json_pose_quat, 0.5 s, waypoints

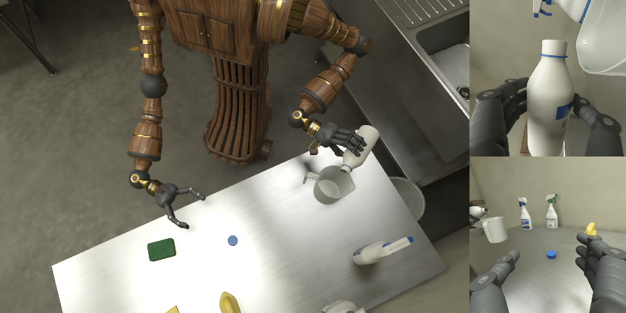R 668 122 1018, 18 98 0, 98 -18 0, 94, tips 0 -57 145, 23 55 147, 0 55 147, -23 55 147. L 299 583 1089, 26 97 0, 6 -2 -100, 63, tips 0 44 145, 23 -36 146, 0 -36 146, -23 -36 146. Camera 820 395 2191, -31 -17 -94, -36 93 -5
{"right": {"position": [0.668, 0.122, 1.018], "rotation": [0.453, -0.542, -0.454, -0.543], "gripper": 0.094, "thumb": [0.000, -0.057, 0.145], "index": [0.023, 0.055, 0.147], "middle": [0.000, 0.055, 0.147], "ring": [-0.023, 0.055, 0.147]}, "left": {"position": [0.299, 0.583, 1.089], "rotation": [0.698, -0.703, 0.069, -0.115], "gripper": 0.063, "thumb": [0.000, 0.044, 0.145], "index": [0.023, -0.036, 0.146], "middle": [0.000, -0.036, 0.146], "ring": [-0.023, -0.036, 0.146]}}

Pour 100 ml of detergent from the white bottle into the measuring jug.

{"right": {"position": [0.668, 0.121, 1.018], "thumb": [0.000, -0.056, 0.145]}, "left": {"position": [0.299, 0.582, 1.091], "rotation": [0.700, -0.702, 0.081, -0.104], "gripper": 0.048, "thumb": [0.000, 0.016, 0.139], "index": [0.023, -0.022, 0.144], "middle": [0.000, -0.022, 0.144], "ring": [-0.023, -0.022, 0.144]}}
